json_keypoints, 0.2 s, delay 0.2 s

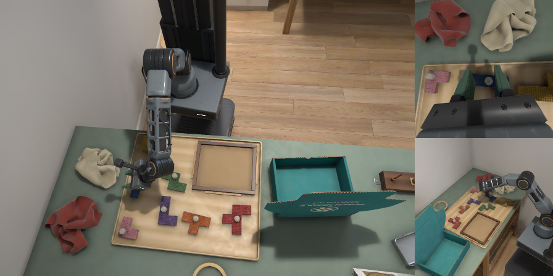R 597 -33 95, 19 -71 -68, -97 -26 0, 40. Base. Camera 806 371 1066, -41 -15 -90, -23 97 -6
{"arm": {"points": [574.7, 51.9, 177.2, 626.4, -25.2, 95.4, 568.5, -40.7, 95.3]}, "base": [0.0, 0.0, 0.000]}

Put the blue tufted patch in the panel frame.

{"arm": {"points": [571.0, 53.1, 143.1, 622.8, -24.4, 61.7, 564.7, -39.3, 61.2]}}
